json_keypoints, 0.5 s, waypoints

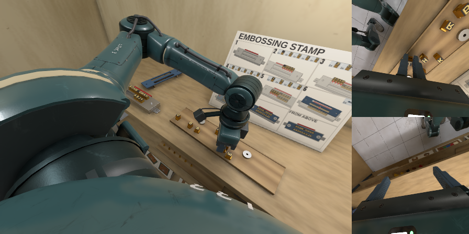R 260 -404 257, 0 0 -100, 0 100 0, 110. L 352 157 42, -1 0 -100, 85 52 0, 13. Base. Head 49 47. Camera 81 61 442, 45 52 -73, 76 -65 0
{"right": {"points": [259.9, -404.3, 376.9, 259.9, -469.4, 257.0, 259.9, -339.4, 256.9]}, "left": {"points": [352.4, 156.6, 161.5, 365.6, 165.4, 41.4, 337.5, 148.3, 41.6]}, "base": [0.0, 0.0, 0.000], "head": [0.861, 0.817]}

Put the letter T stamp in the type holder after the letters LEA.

{"left": {"points": [352.9, 165.8, 182.2, 361.7, 169.3, 62.1, 342.8, 162.8, 62.2]}, "base": [-0.1, 0.1, 0.000]}
